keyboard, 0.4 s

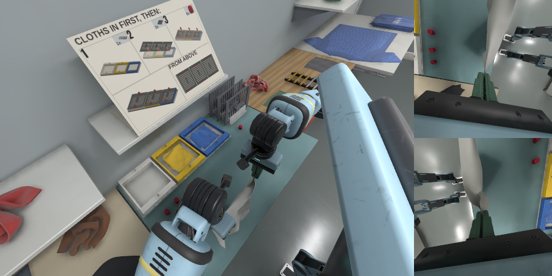R 116 570 312, -4 100 -6, -80 0 60, 2. L -23 570 157, 6 100 5, 71 -1 -70, 2. Base. Camera 821, -7 76 65, 100 9 0

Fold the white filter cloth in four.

R> d40 r26 w13 k1 e5 j1 x2 L> d35 r25 w12 x2
